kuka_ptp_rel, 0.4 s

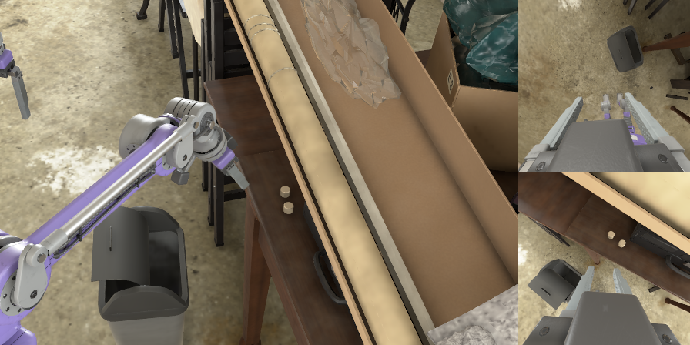R joints 19 6 86 -7 54 23, 500 -392 950, 36 -29 -89, -62 -78 0, 36. L joints -10 23 58 -2 79 10, 505 89 1025, 0 0 -100, 0 -100 0, 80. Torso joints 170. Camera -350 -541 1855, 69 8 -72, 18 -98 6

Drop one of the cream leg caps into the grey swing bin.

R: PTP_REL {A1 -4.43, A2 6.49, A3 6.08, A4 -16.88, A5 -1.61, A6 24.55}
